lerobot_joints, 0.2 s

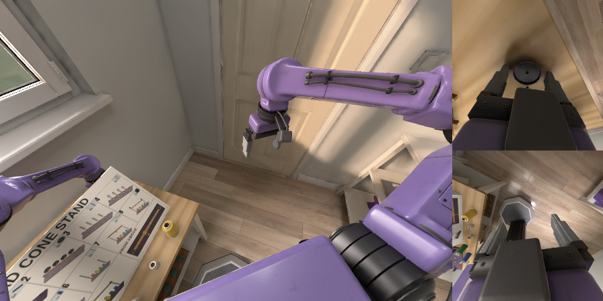R joints 157 56 44 122 -22 -104 84, 390 -230 342, 0 0 -100, 0 -100 0, 94. L joints 101 31 27 58 -27 -60 24, 601 381 18, -1 0 -100, 5 -100 0, 76. Torso joints 742. Base. Camera 125 -24 695, 62 -21 -76, -31 -95 0
{"right_j1.pos": 157.1, "right_j2.pos": 55.8, "right_j3.pos": 44.2, "right_j4.pos": 122.4, "right_j5.pos": -22.2, "right_j6.pos": -104.4, "right_j7.pos": 83.8, "right_grip.pos": 100, "left_j1.pos": 100.6, "left_j2.pos": 30.9, "left_j3.pos": 27.3, "left_j4.pos": 58.4, "left_j5.pos": -27.1, "left_j6.pos": -60.4, "left_j7.pos": 24.1, "left_grip.pos": 81, "t1.pos": 742.4, "forward.pos": 0.0, "left.pos": 0.0, "turn_left.pos": 0.0}

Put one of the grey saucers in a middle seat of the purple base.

{"right_j1.pos": 157.1, "right_j2.pos": 55.8, "right_j3.pos": 44.2, "right_j4.pos": 122.4, "right_j5.pos": -22.2, "right_j6.pos": -104.4, "right_j7.pos": 83.8, "right_grip.pos": 100, "left_j1.pos": 100.1, "left_j2.pos": 30.8, "left_j3.pos": 27.4, "left_j4.pos": 58.0, "left_j5.pos": -27.1, "left_j6.pos": -60.1, "left_j7.pos": 23.9, "left_grip.pos": 81, "t1.pos": 742.5, "forward.pos": 0.1, "left.pos": 0.0, "turn_left.pos": 0.0}
